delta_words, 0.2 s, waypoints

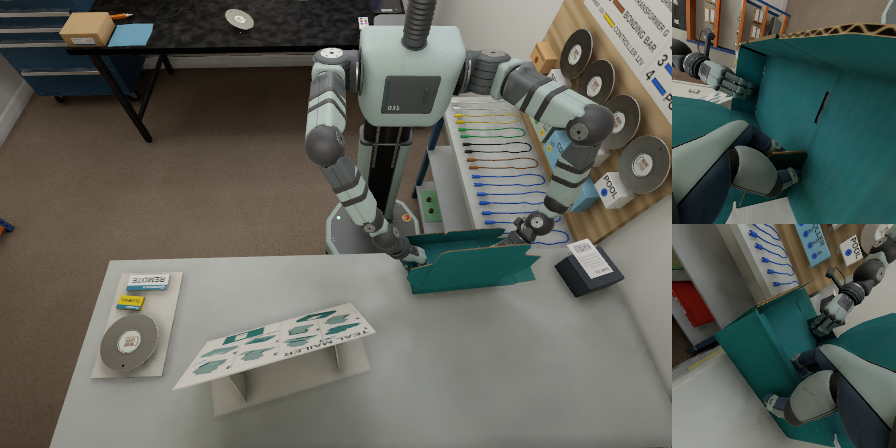R 231 985 421, 2 98 -20, 99 0 11, 19, tips 13 28 103, 18 59 105, 3 59 106, -10 57 102. L 478 1000 420, 3 91 -41, 100 0 8, 0, tips 11 -30 104, 17 -39 105, 3 -40 105, -10 -41 102. Base. Camera 1874, 0 86 50, 100 0 0

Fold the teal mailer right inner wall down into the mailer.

R left 1 down 1 near 1 tipaway 0 close 15t502519493i500486496m500491497r500498500 L right 3 down 10 away 2 tipaway 1t506470485i498515492m501509495r501505498 B500500500
